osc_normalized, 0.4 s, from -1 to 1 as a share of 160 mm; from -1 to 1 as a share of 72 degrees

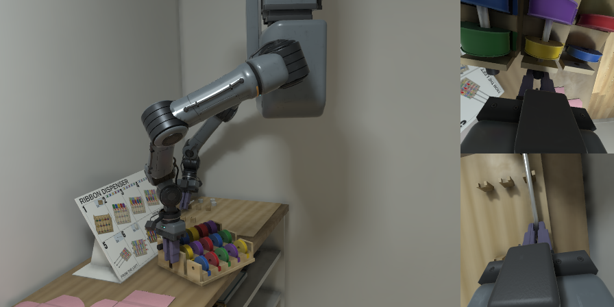R 390 -561 34, 18 46 -87, 93 -36 0, 9. L 377 73 73, 1 1 -100, -69 72 0, 19. Base. Camera 205 1434 677, -2 -98 -20, -100 2 -3

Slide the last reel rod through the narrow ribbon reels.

[0.000, 0.000, 0.000, 0.000, 0.000, 0.000, 1.00, 0.030, 0.031, -0.003, -0.009, 0.011, -0.001, 1.00, 0.000, 0.000, 0.000]
